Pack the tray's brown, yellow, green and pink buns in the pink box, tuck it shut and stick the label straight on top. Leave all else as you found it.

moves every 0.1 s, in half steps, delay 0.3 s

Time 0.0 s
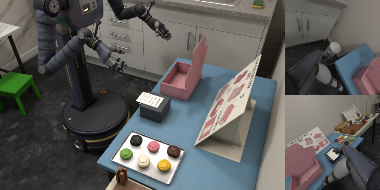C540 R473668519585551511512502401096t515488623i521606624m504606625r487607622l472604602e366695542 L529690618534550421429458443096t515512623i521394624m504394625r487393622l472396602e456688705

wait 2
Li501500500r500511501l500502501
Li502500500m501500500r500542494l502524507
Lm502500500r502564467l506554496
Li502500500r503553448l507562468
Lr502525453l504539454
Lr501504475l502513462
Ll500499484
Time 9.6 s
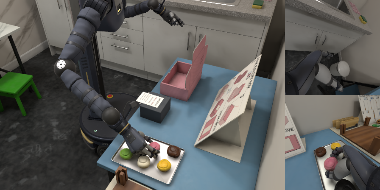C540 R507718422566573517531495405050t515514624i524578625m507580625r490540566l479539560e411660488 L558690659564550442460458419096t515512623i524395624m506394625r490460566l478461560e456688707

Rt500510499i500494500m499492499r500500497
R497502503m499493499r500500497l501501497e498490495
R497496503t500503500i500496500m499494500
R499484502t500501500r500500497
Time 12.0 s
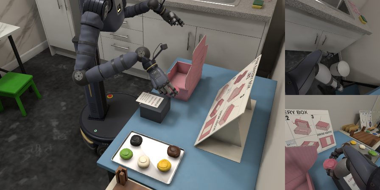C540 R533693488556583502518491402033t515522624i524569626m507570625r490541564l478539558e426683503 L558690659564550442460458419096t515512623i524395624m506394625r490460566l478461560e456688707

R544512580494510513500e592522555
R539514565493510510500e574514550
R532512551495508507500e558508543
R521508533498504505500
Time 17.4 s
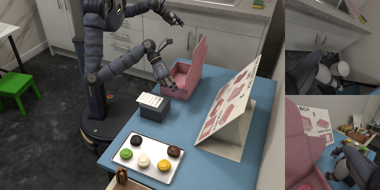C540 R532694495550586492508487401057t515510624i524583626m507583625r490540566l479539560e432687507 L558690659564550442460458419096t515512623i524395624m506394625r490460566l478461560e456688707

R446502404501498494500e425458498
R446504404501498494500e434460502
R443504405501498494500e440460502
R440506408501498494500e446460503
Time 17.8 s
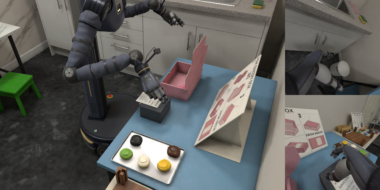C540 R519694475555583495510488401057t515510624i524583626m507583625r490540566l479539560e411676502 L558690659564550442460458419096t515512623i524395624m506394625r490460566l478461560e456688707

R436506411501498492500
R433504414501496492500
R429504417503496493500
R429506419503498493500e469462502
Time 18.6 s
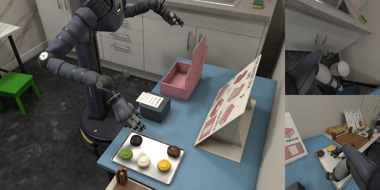C540 R492696436564577501514490402057t515510624i524583626m507583625r490540566l479539560e389657502 L558690659564550442460458419096t515512623i524395624m506394625r490460566l478461560e456688707

R458514451502500496500e510510498
R471512466501500498500e513518501
R483512479e511522505
R491508490e507516503
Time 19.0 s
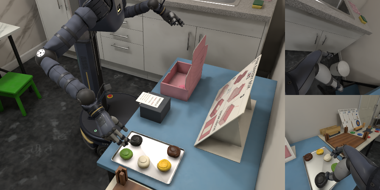C540 R478699421567574503515490402057t515510624i524583626m507583625r490540566l479539560e387655501 L558690659564550442460458419096t515512623i524395624m506394625r490460566l478461560e456688707

R497504497
R498502499500500500500
R499500502
hold
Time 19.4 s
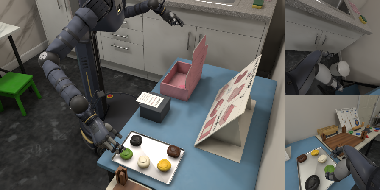C540 R474701415568573503515490402057t515510624i524583626m507583625r490540566l479539560e390658502 L558690659564550442460458419096t515512623i524395624m506394625r490460566l478461560e456688707

R502502501t500494500i500507500m500507500
R503510499
R506520501
R511532500
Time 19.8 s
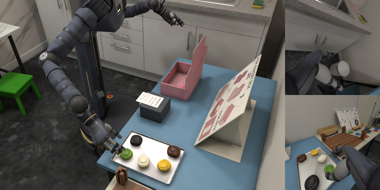C540 R473701415568573503515490402057t515510624i524583626m507583625r490540566l479539560e390659502 L558690659564550442460458419096t515512623i524395624m506394625r490460566l478461560e456688707

R511542500
R513548501
R511548500
R508540501
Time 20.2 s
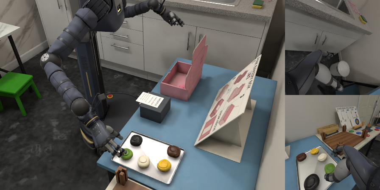C540 R475706415568573503515490402069t515505624i524589626m507589625r490540566l479539560e392661502 L558690659564550442460458419096t515512623i524395624m506394625r490460566l478461560e456688707

R504528502
R502516501
R503508499
hold
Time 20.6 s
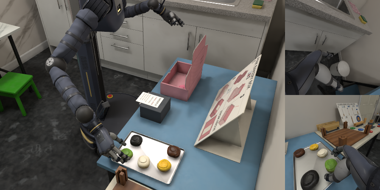C540 R477715416568573503515490402070t515505624i524589626m507589625r490540566l479539560e396666502 L558690659564550442460458419096t515512623i524395624m506394625r490460566l478461560e456688707

hold
Rt500507500i500497499m500496500
Ri500489500m500488500
Rt499507500i500488500
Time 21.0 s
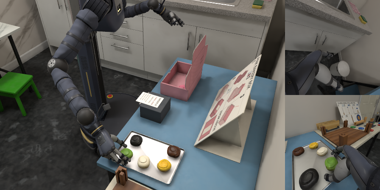C540 R478718416568573503515490402070t515505624i524589626m507589625r490540566l479539560e397667502 L558690659564550442460458419096t515512623i524395624m506394625r490460566l478461560e456688707

R500500500t499505500i500494500m500495500
Rt499505500i500496500m500497500
hold
Rt500504500
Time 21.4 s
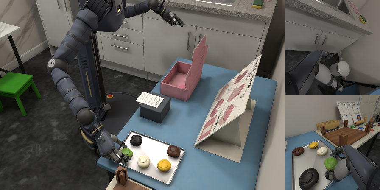C540 R478718416568573503515490402053t516511624i524579625m507579625r490540566l479539560e397667502 L558690659564550442460458419096t515512623i524395624m506394625r490460566l478461560e456688707

Rt500504500i500498500m500498500
Rt500508499i499495499m499496499r500500498l500500498
Rt500511499i499493499m499493499r500500497
Rt500509499l501500497
R500494500t500504500i500497500r500500497
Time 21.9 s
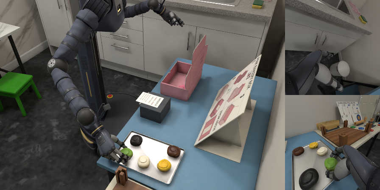C540 R478718416568573503515490402046t515516624i524577625m507577625r490540566l479539560e397667502 L558690659564550442460458419096t515512623i524395624m506394625r490460566l478461560e456688707

R500488500i500498500r500500497l501500498
R500476500t500500501l500500498
R501464503r499501498
R510452511t500500501m500499500r499501500l500501500
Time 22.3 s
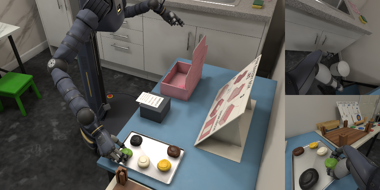C540 R478717416568573503515490402033t515523623i523571625m506572624r491540563l479539557e397667502 L558690659564550442460458419096t515512623i524395624m506394625r490460566l478461560e456688707

R520444520499500502500t500501500l500500501
R534444532501500503500r500500502
R549448543500500504500t500501499m501498500r500500502l500499502
R563458556500500504500r500500502
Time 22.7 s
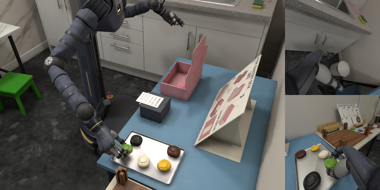C540 R478710416568573503515490402034t515522625i523570625m506571624r490540561l479540555e394663502 L558690658564550442460458419096t515512623i524395624m506394625r490460566l478461560e456688707

R572466564499500506500r500500502
R577472569499500506500
R578474571499500506500t500501500l500500501
R574476576499500506500e538526497
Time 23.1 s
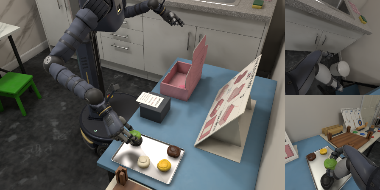C540 R488699426566575503515490402034t515521624i523570625m507571625r490540563l479539557e394665503 L558690659564550442460458419096t515512623i524395624m506394625r490460566l478461560e456688707

R570480579499500506500r500500501
R564486583499500506500t500501500
R559490589502498505500
R553494593500498504500e539524506
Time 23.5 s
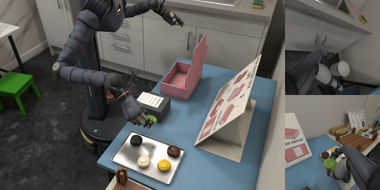C540 R505693441562579502515490402034t515521624i523570625m507570625r490540564l478539558e402673504 L558690659564550442460458419096t515512623i524395624m506394625r490460566l478461560e456688707

R550498596500500504500e539524506
R546500599500500504500
R546500601
R546500599501498503500
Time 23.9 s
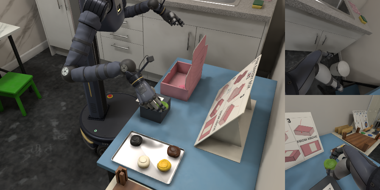C540 R518691460558581502516491402034t515521624i523570625m507570625r490540565l478539558e411679505 L558690659564550442460458419096t515512623i524395624m506394625r490460566l478461560e456688707

R546502599500498504500e563528516
R546502599500500504500e567526521
R546500599500500504500e574528530
R546500599e577528538
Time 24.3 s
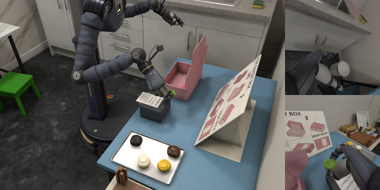C540 R528691482556583502516491402034t515521624i523570625m507570625r490540565l478539558e422686509 L558690659564550442460458419096t515512623i524395624m506394625r490460566l478461560e456688707

R549504598500498504500e577526544
R552506595e579520550
R556506592501500503500e577514553
R556508588501500503500e573510554
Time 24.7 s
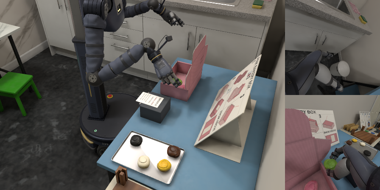C540 R538691504554584501516491402034t515521624i523570625m507570625r490540565l478539558e438692516 L558690659564550442460458419096t515512623i524395624m506394625r490460566l478461560e456688707

R554510580e565506550
R547508567502498501500e553502543
R537506551e541498535
R525504533
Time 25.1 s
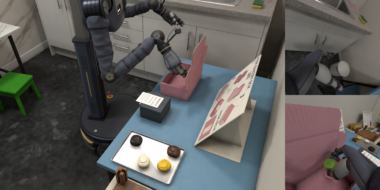C540 R550693524552586501516492402034t515521624i523570625m507570625r490540565l478539558e455696527 L558690659564550442460458419096t515512623i524395624m506394625r490460566l478461560e456688707

R515504520500500500500
R507502510
hold
hold
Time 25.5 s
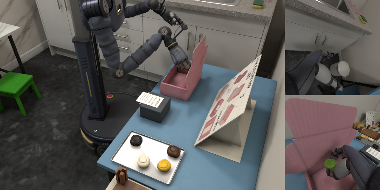C540 R559694536551586502517492402034t515521624i523570625m507570625r490540565l478539558e464696535 L558690659564550442460458419096t515512623i524395624m506394625r490460566l478461560e456688707

hold
hold
R499500497
hold
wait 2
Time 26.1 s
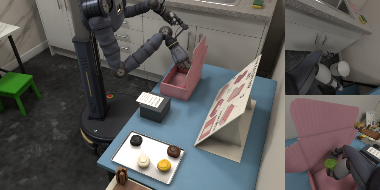C540 R559695537551586502517492402034t515521624i523570625m507570625r490540565l478539558e465696536 L558690659564550442460458419096t515512623i524395624m506394625r490460566l478461560e456688707

R500508500
R500522500
R499540502e483502488
R499554502e482496470
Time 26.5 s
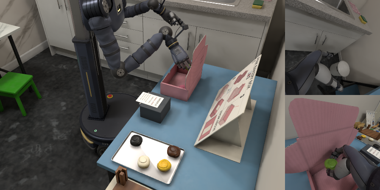C540 R559695537551586502517492402034t515521624i523570625m507570625r490540565l478539558e465696536 L558690659564550442460458419096t515512623i524395624m506394625r490460566l478461560e456688707

R499564497e480498476
R499566497e477504492
R499556502e482504501
R499540502
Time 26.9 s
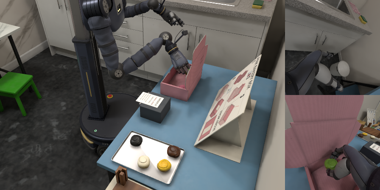C540 R559705537551586502516492402034t515521624i523570625m507570625r490540565l478539558e462696533 L558690659564550442460458419096t515512623i524395624m506394625r490460566l478461560e456688707

R500524500
R501512498
R500504500
hold
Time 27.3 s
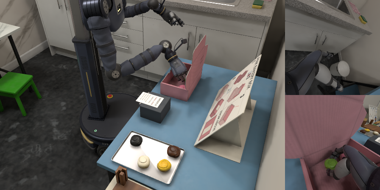C540 R559716537551586502516492402034t515521624i523570625m507570625r490540565l478539558e458697532 L558690659564550442460458419096t515512623i524395624m506394625r490460566l478461560e456688707

R500500500
hold
Rm499500500
Rt500498500i501503501m500503501l501500501
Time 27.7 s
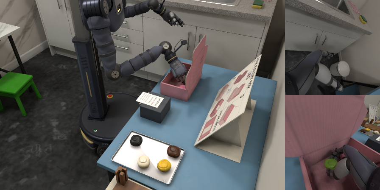C540 R559717537551586502517492402034t515521624i523570625m507570625r490540565l478539558e457697532 L558690659564550442460458419096t515512623i524395624m506394625r490460566l478461560e456688707

Rt500494500i501508501m500509501r500500501
Rt500491500i500512500m500512500
Rt500492500
hold
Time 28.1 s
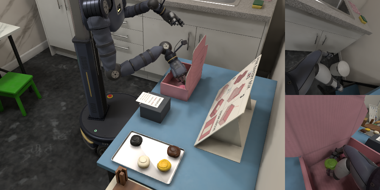C540 R559717537551586502517492402037t515520624i524572625m506572625r490540565l479539559e457697532 L558690659564550442460458419096t515512623i524395624m506394625r490460566l478461560e456688707

Ri500502500
hold
hold
hold
hold
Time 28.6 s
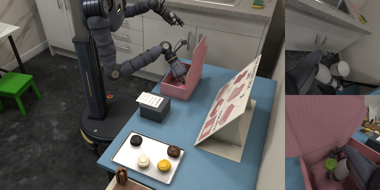C540 R559717537551586502517492402057t515511624i523583625m506583625r490540566l479539559e457697532 L558690659564550442460458419096t515512623i524395624m506394625r490460566l478461560e456688707

R500496500
R500490500
R500478500
R500466500
R497448501
R496436505e523494497
R488434508e521494496
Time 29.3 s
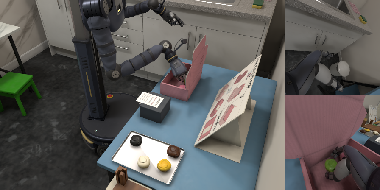C540 R559714537551586502517492402057t515511624i523583625m506583625r490540566l479539559e458697532 L558690659564550442460458419096t515512623i524395624m506394625r490460566l478461560e456688707

R480440511e512498499
R471454502501498498500
R464468487502498496500
R458484466
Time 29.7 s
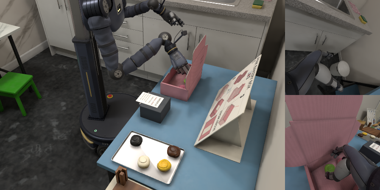C540 R558701538551586502516492402057t515511624i523583625m506583625r490540566l479539559e462696532 L558690659564550442460458419096t515512623i524395624m506394625r490460566l478461560e456688707

R456496446501498498500
R459502425501498498500e435490443
R462504407e432482435
R463502399503500499500e430476436
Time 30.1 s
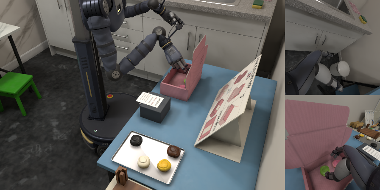C540 R550694535553585503517493402057t515511624i523583625m506583625r490540566l479539559e457696529 L558690659564550442460458419096t515512623i524395624m506394625r490460566l478461560e456688707

R462502396e428472440
R462502396501500498500e428468445
R463502399e430462450
R463500399e431460457
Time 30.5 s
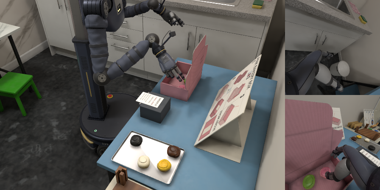C540 R542694516554584505518494402057t515511624i523583625m506583625r490540566l479539559e443692516 L558690659564550442460458419096t515512623i524395624m506394625r490460566l478461560e456688707

R462500396499500497500e435458463
R462502396e439460469
R464502397e448462475
R464502397500500500500e454462480
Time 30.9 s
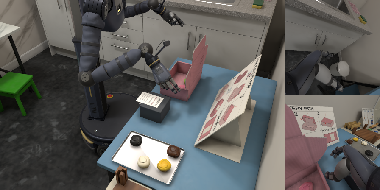C540 R534695494554584506519494402057t515511624i523583625m506583625r490540566l479539559e427684505 L558690659564550442460458419096t515512623i524395624m506394625r490460566l478461560e456688707

R462502396501500498500e460464482
R464502397501500498500e467466481
R469502397e478466480
R474502395501500498500e489466475
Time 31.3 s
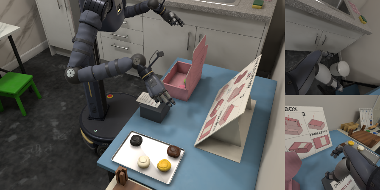C540 R526695471555583506519494402057t515511624i523583625m506583625r490540566l479539559e415675499 L558690659564550442460458419096t515512623i524395624m506394625r490460566l478461560e456688707

R478502395e497464472
R483502394501500498500e507464468
R486502391501498498500e515460465
R488502392e523458462
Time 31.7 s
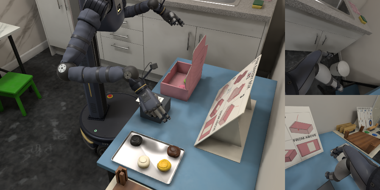C540 R519696448556582507520495402057t515511624i523583625m506583625r490540566l479539559e410667494 L558690659564550442460458419096t515512623i524395624m506394625r490460566l478461560e456688707

R490502393499500497500e530458461
R490510402499500497500e535462465
R488512412501500498500
R488514427
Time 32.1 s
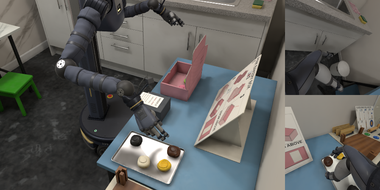C540 R516696424557581509521496402057t515511624i523583625m506583625r490540566l479539559e413658486 L558690659564550442460458419096t515512623i524395624m506394625r490460566l478461560e456687707

R490514443
R494514465
R495510481
hold
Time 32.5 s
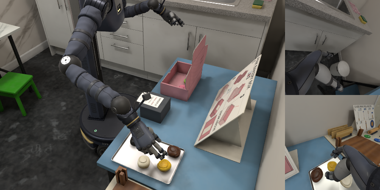C540 R513698405559580510521496402057t515511624i523583625m506583625r490540566l479539559e421651479 L558690659564550442460458419096t515512623i524395624m506394625r490460566l478461560e456688707

R498502499
hold
hold
hold
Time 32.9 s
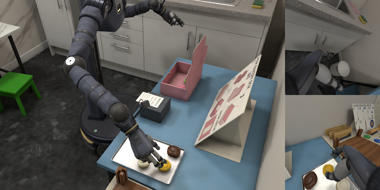C540 R512700399559581509521496402057t515511624i523583625m506583625r490540566l479539559e426651478 L558690659564550442460458419096t515512623i524395624m506394625r490460566l478461560e456688707

hold
R501500503
hold
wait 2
R502506501t500493500i500506500m500507500
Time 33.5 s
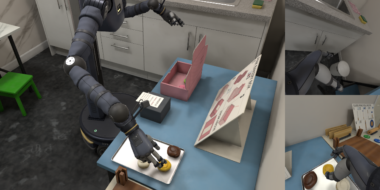C540 R512701400558581509521496402057t515511624i523583625m506583625r490540566l479539559e425651478 L558690659564550442460458419096t515512623i524395624m506394625r490460566l478461560e456688707

R504514502
R508526501
R510538502499500497500i500502500
R512546503
R512550503
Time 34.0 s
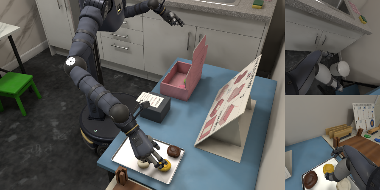C540 R513702400558581509521496402066t515506624i523587625m506588625r490540566l479539559e426652478 L558690659564550442460458419096t515512623i524395624m506394625r490460566l478461560e456688707

R512544503500500500500
R507536503
R504522502
R500512500
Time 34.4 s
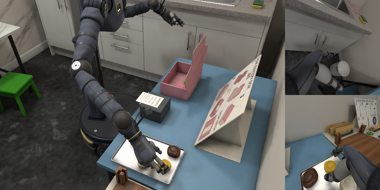C540 R515711400559580509521495402070t515504624i523589625m506590625r490540566l479539559e431658480 L558690659564550442460458419096t515512623i524395624m506394625r490460566l478461560e456688707

hold
hold
R500500500
hold
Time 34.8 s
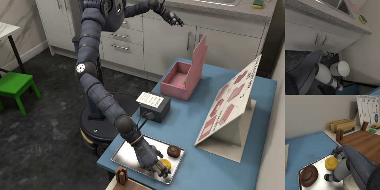C540 R516717401559580509521495402070t515504624i523589625m506590625r490540566l479539559e435661482 L558690659564550442460458419096t515512623i524395624m506394625r490460566l478461560e456688707

Rt500505500i500495500m500496500
Rt500512500i500489500m500488500
Rt500505500i500498500m500498500
Rt500502500i500498500m500498500
Rt500503500i500496500m500496500
Ri500495500m500495500
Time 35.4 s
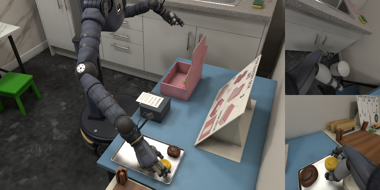C540 R516717401559580509521495402056t515511624i524582625m506583625r490540566l479539559e435661482 L558690659564550442460458419096t515512623i524395624m506394625r490460566l478461560e456688707

Ri500496500m500495500
Rt500503500m500499500
Rt501507499i500496499m500497499r500500498l500500499
Rt501512499i500494500m500495499r500500497l500500497
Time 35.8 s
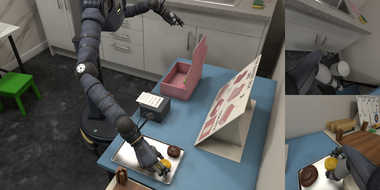C540 R516717401559580509521495402050t515514624i523579625m506580625r490540566l479539559e435661482 L558690659564550442460458419096t515512623i524395624m506394625r490460566l478461560e456688707

Ri500494500m500494499l501500497
R500494500t500506500r500500497
R500488500i500497500m500496500r500500497l501501498
R500476500t500501500l500500498
